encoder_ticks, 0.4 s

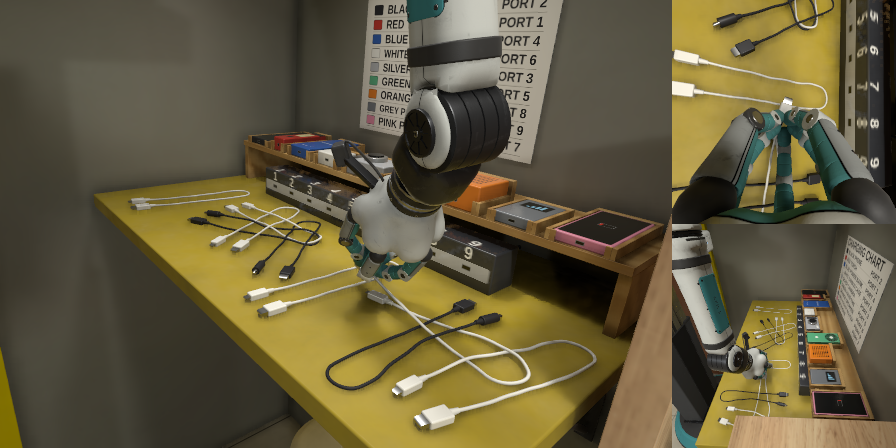R joints 48 72 98 -124 -44 124, 428 -198 55, 25 57 -78, 75 -63 -22, 9, tips 0 -12 148, 11 -4 147, 7 10 147, -7 10 147, -11 -4 147. Torso joints 964. Base. Camera 28 -582 300, 62 71 -34, 77 -64 5
2600,2868,3163,633,1549,3454,9,0,-12,148,11,-4,147,7,10,147,-7,10,147,-11,-4,147,964,0,0,2048

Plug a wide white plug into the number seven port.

2580,2846,3252,886,1599,3396,0,0,-10,146,10,-4,146,6,8,146,-6,8,146,-10,-3,146,964,0,0,2048
